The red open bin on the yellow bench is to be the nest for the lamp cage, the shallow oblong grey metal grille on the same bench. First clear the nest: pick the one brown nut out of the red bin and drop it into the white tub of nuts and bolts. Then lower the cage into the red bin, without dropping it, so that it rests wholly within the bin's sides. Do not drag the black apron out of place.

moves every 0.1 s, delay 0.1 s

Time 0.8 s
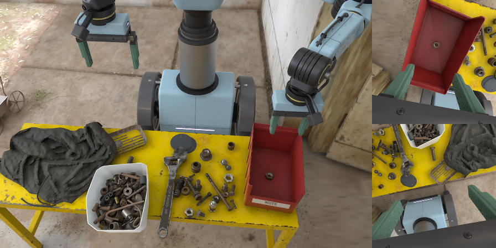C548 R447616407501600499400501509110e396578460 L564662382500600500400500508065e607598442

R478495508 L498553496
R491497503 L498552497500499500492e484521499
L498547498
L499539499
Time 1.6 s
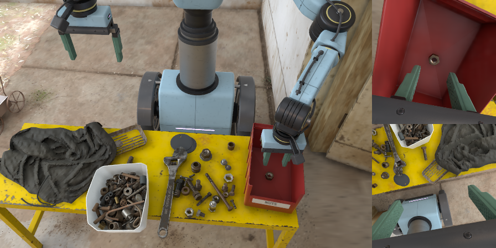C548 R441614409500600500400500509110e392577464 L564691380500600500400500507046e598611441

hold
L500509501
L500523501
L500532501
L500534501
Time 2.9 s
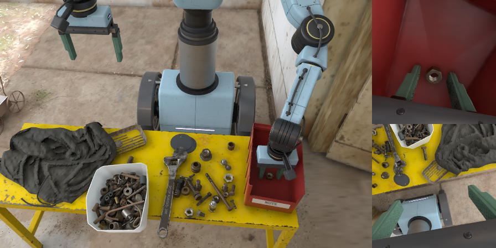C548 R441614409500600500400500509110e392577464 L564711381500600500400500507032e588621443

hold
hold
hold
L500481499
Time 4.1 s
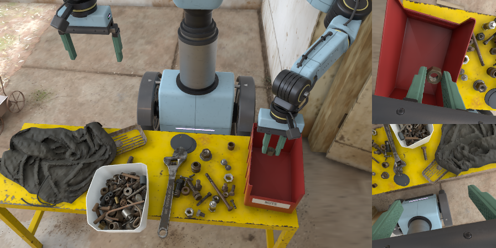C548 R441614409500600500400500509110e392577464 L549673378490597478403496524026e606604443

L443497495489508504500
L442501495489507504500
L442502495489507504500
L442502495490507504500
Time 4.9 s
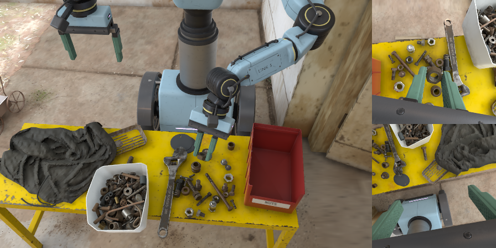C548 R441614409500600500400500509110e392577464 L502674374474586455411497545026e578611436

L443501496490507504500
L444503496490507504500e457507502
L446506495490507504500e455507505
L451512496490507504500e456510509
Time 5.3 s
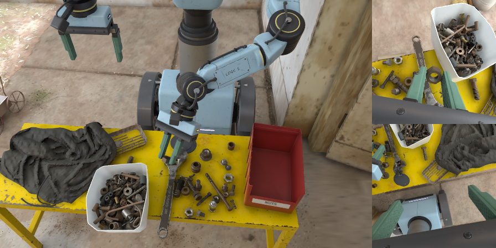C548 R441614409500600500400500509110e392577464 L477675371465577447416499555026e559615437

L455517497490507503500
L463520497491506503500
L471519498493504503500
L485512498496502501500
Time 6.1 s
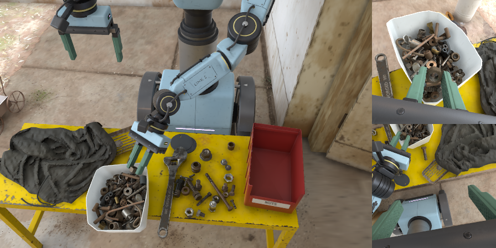C548 R441614409500600500400500509110e392577464 L459684370456567440422504562026e539620445

hold
L501500500500500500516
hold
hold
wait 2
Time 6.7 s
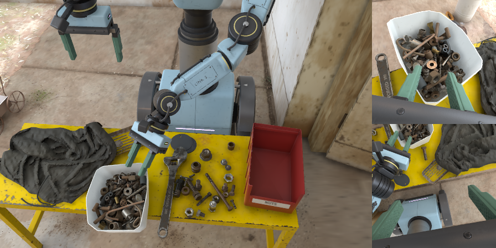C548 R441614409500600500400500509110e392577464 L459684370456567440422504563042e539620445

hold
hold
hold
L499486508502503498508
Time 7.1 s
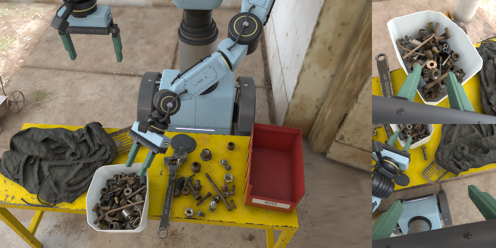C548 R441614409500600500400500509110e392577464 L459684370456567440422504562042e539620445

L499474519504506496524
L501476532505508495500e528485483
L500488545506509494519
L500497551506509493500
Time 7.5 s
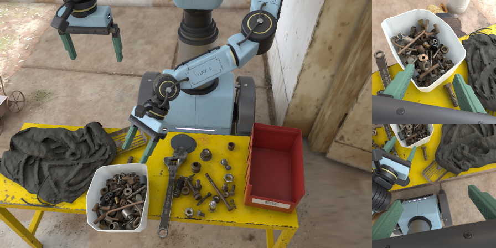C548 R441614409500600500400500509110e392577464 L459675383455574450429505571080e550615439

L500503554506509494519
L501507553506509494500
L501510552506509494513e506501499
L500516549506509494500e501502501
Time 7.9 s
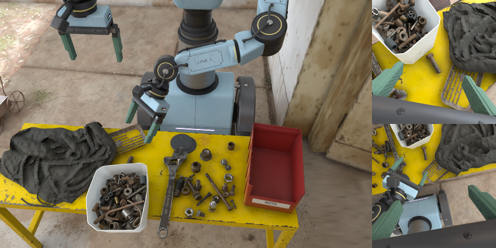C548 R441614409500600500400500509110e392577464 L459678406456581462440504580110e555616438

L501524545507509494500
L501531538506509494500
L500535531506508494500
L500534525505507495500
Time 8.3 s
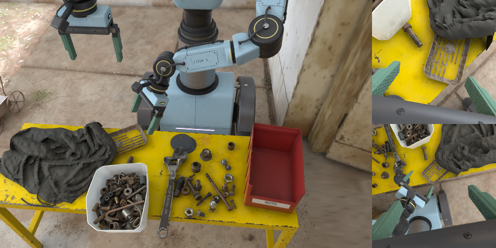C548 R441614409500600500400500509110e392577464 L459692424460588477451501587110e552621441

L501528518504505497500
L501516510502503498500
L500505504
hold
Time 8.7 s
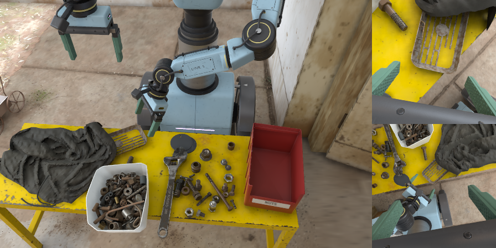C548 R441614409500600500400500509110e392577464 L459698427461590480455500589110e550624443

hold
L488509494500501500500
L477517490
L476520491
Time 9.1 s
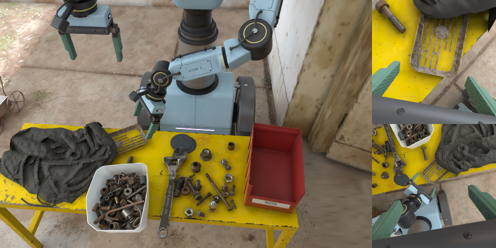C548 R441614409500600500400500509110e392577464 L454702425461590481456500590110e544626446

L482519492
L487518494
L490516496
L494510497
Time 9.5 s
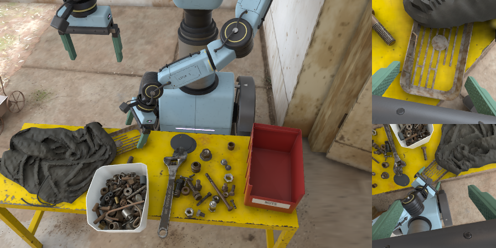C548 R441614409500600500400500509110e392577464 L448710422461590481456500590110e534628453

hold
hold
L500500500500500500460
L500500500500500500460
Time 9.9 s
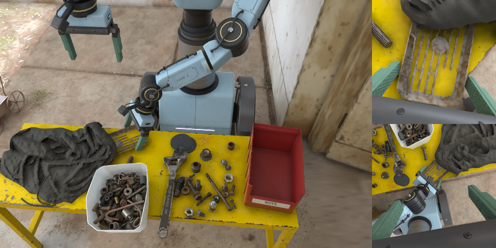C548 R441614409500600500400500509110e392577464 L447711422461590481456500590104e533629454

L500500500500500501460
L500500500500500500490
L500500500500500500490
L500500500500500500490e500497498
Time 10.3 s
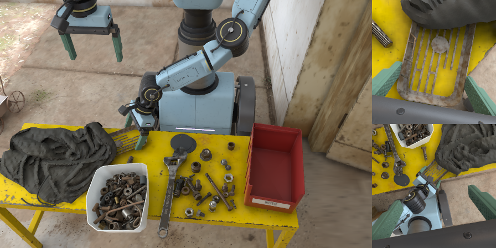C548 R441614409500600500400500509110e392577464 L448711422461590481456500590103e533629454

hold
hold
hold
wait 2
L514500507501501498500
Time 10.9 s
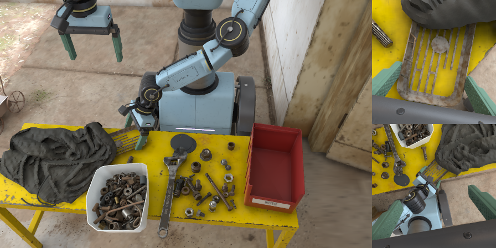C548 R441614409500600500400500509110e392577464 L448711423461590481456500590103e533628453

L529500514502501496500
L539501516503500494500
L540501517504499492500
L540491511503497493500e533492484
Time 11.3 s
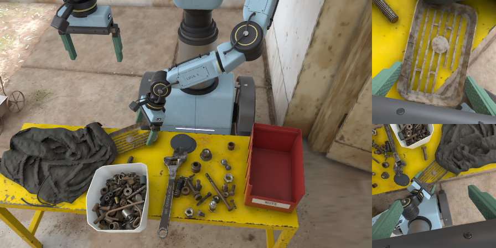C548 R441614409500600500400500509110e392577464 L461710429466593484456500590104e547629447

L540479503502494496500e537486481
L536465493501492499500e538481481
L534459487500490499500
L533456484500488499500
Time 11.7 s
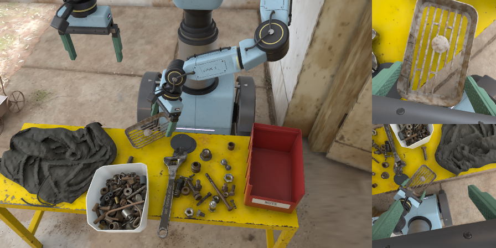C548 R441614409500600500400500509110e392577464 L477697427471594481446500584103e563621440

L532457484500488500500
L535459482500488500500
L538462481500488500500e535477494
L542467480500487500500e537477497
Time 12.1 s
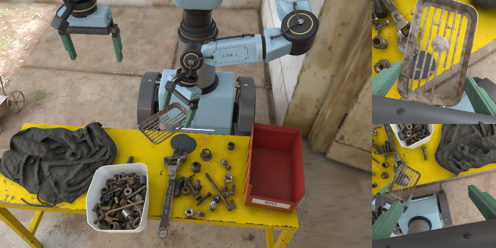C548 R441614409500600500400500509110e392577464 L492679421475594477432500573103e579612436

L545473478500487500500
L548481477500487500500
L549487476500488500500
L550493476500488500500
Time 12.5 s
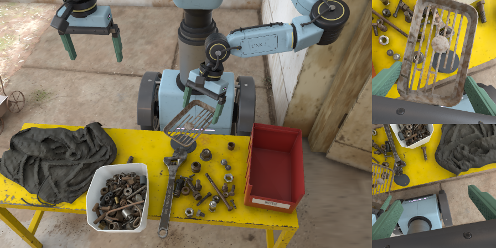C548 R441614409500600500400500509110e392577464 L512670411479594472419500559103e596606439

L550497475500488499500e534490512
L550500476500489499500e531490513
L551500475500489500500e530492515
L551499476499488500500e528493516
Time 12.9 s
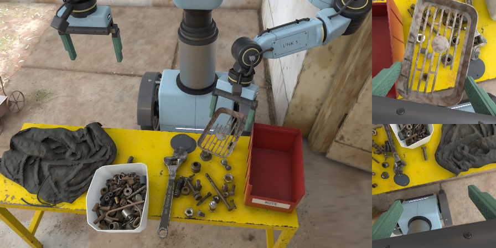C548 R441614409500600500400500509110e392577464 L537670400486594469409500542103e610602445

L551500476499488500500e525494516
L550503476500488500500e522494515
L549507477500489500500
L541511480499490500500
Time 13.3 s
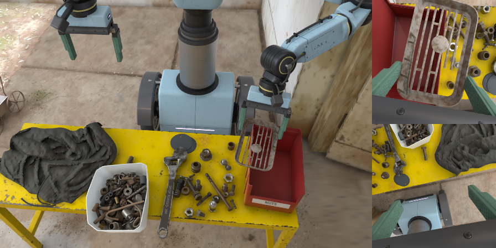C548 R441614409500600500400500509110e392577464 L556671391490594468404500528103e619600451

L531514486499492500500
L517510493
hold
hold
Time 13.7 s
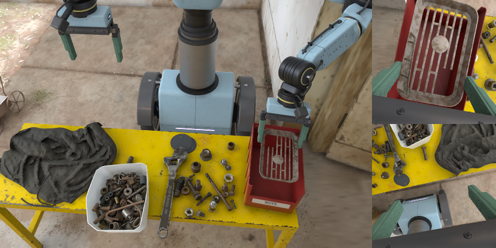C548 R441614409500600500400500509110e392577464 L565675387493594466402500521103e621601454

hold
hold
L500500499500499500500
L499507499
L499521500500500500500
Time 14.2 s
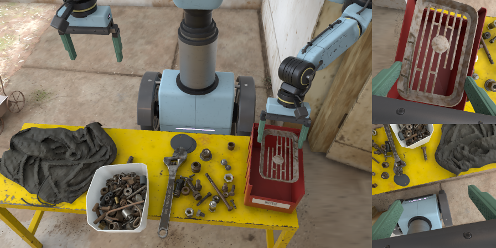C548 R441614409500600500400500509110e392577464 L565676387493594466402500520103e621602453

L499534501
L500540501
L500542500
L500542500e487517497
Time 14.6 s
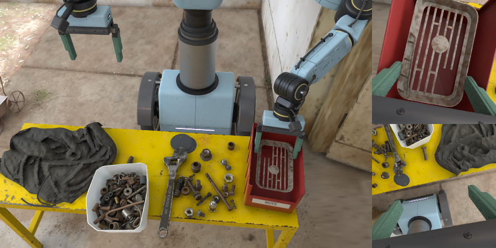C548 R441614409500600500400500509110e392577464 L565695387493594467402500521103e617610453

L500537500
L500529500
L500523501
L500519501
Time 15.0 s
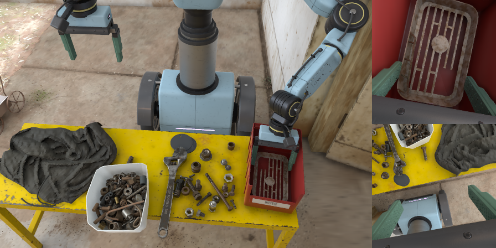C548 R441614409500600500400500509110e392577464 L565707387493594467402500521103e612616452

L500513500
L501507501
hold
hold
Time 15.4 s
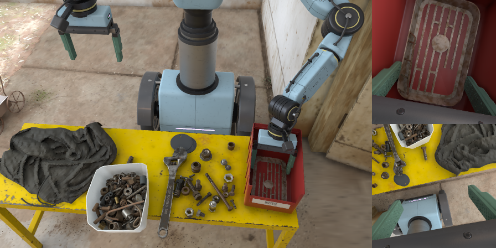C548 R441614409500600500400500509110e392577464 L564709387492593465402499521103e611618452

L501503501501500499510
hold
L500501500501500499500
hold
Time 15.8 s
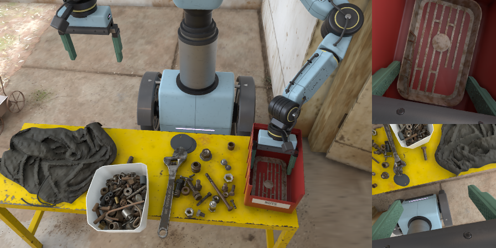C548 R441614409500600500400500509110e392577464 L565710387492594466402500521110e611618452

L500494500
L500482500
L500469499
L500460499
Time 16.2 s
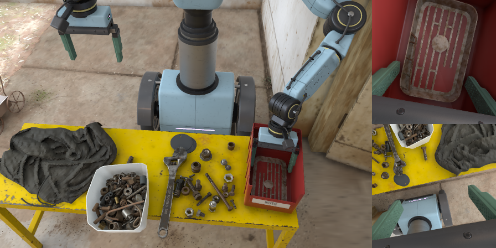C548 R441614409500600500400500509110e392577464 L565701387493594466402500521110e613614452

L500455500e514475499
L500452500
L500452500
L500452500
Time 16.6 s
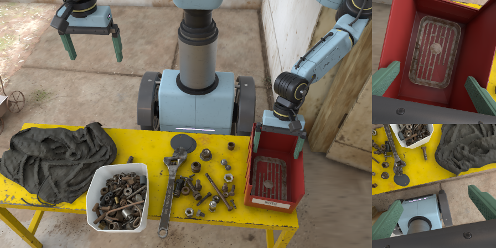C548 R441614409500600500400500509110e392577464 L565680387493594466402500521110e619604453

L500456500
L500464500
L500476500
L500490500
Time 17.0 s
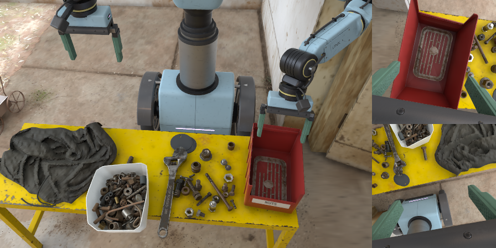C548 R441614409500600500400500509110e392577464 L565666387493594466402500521110e623598454

hold
hold
L500500500
hold
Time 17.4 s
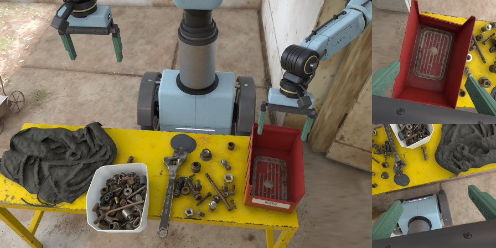C548 R441614409500600500400500509110e392577464 L565666387493594466402500521110e623598454

hold
hold
hold
hold
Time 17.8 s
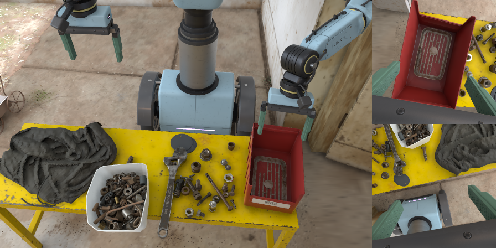C548 R441614409500600500400500509110e392577464 L565666387493594466402500521110e623598454

done
